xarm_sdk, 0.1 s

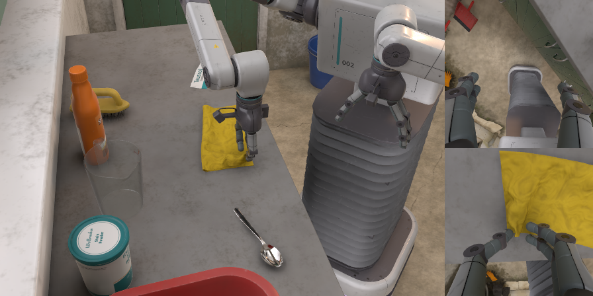R 518 -159 31, -1 -1 -100, -70 -71 1, 20, tips 0 -18 146, 12 20 147, -12 19 147. L 436 105 163, 0 0 -100, 0 -100 0, 126, tips 0 75 145, 12 -74 147, -12 -74 147. Camera 1332 312 843, -63 -42 -65, -55 83 -1
right.set_servo_cartesian([518.2, -159.1, 31.2, 179.3, 0.1, -44.5])
right.set_gripper_position(136)
right.move_thumb(0.0, -17.9, 146.1)
right.move_index(11.5, 19.9, 146.8)
right.move_middle(-11.5, 18.9, 146.9)
left.set_servo_cartesian([436.5, 105.0, 162.9, 179.9, 0.0, 0.1])
left.set_gripper_position(850)
left.move_thumb(0.0, 75.1, 145.4)
left.move_index(11.5, -74.0, 146.6)
left.move_middle(-11.5, -74.0, 146.6)

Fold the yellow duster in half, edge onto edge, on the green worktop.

right.set_servo_cartesian([518.4, -157.4, 30.8, 179.3, 0.1, -42.0])
right.set_gripper_position(58)
right.move_thumb(0.0, -10.9, 146.1)
right.move_index(11.5, 13.8, 146.8)
right.move_middle(-11.5, 12.9, 146.9)
left.set_servo_cartesian([436.4, 105.1, 162.9, 179.9, 0.0, 0.1])
